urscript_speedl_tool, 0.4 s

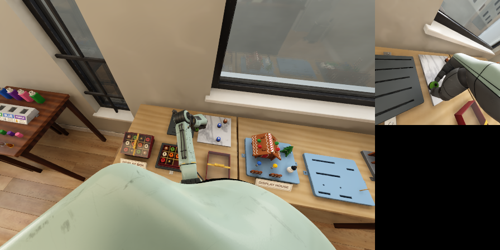R 63 825 532, 0 100 1, 82 -1 58, 9, tips 19 35 149, 21 75 150, 9 53 81, -13 49 72. Base. Head 44 56. Camera 915, 0 83 56, 100 0 0

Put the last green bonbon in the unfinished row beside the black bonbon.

speedl(in_tool([-0.090, -0.203, -0.001, 0.00, 0.00, 0.00]), a=5)
rq_move(255)
set_thumb([0.000, 0.000, 0.000])
set_index([0.000, 0.000, 0.000])
set_middle([0.000, 0.000, 0.000])
set_ring([0.000, 0.002, -0.002])
set_base([0.000, 0.000, 0.000])
set_head([0.00, 0.00])
